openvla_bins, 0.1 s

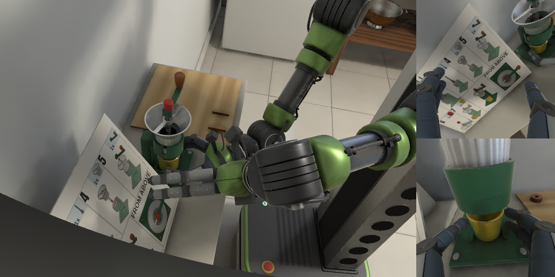R -86 49 914, -96 -1 28, 20 -74 64, 61, tips 0 -39 145, 12 39 147, -12 38 146. L -40 82 650, -82 16 55, 56 5 83, 126, tips 0 75 145, 12 -74 147, -12 -74 147. Base. Camera 782, 7 -64 -77

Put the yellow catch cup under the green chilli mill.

136 129 126 128 128 128 144 128 128 128 128 128 128 128 128 128 128 128 128 128 128 128 255 128 128 128 128 128 128 128 128 128 128 128 128
